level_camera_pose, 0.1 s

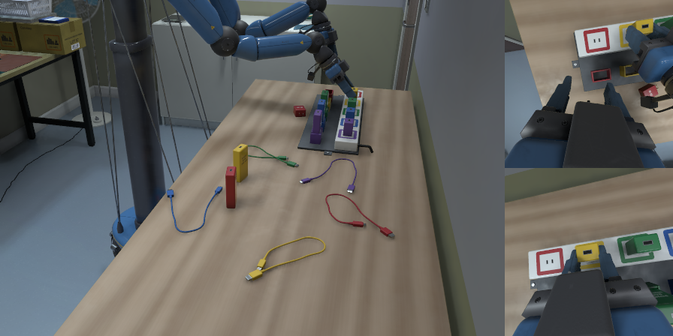R 357 551 1586, 63 76 -16, -24 0 -97, 37. L 300 488 1743, 29 94 -19, -55 0 -84, 63. Base. Camera 1478, 0 48 88, 100 0 0
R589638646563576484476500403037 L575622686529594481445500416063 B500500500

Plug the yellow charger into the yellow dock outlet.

R589641646562577485476500403027
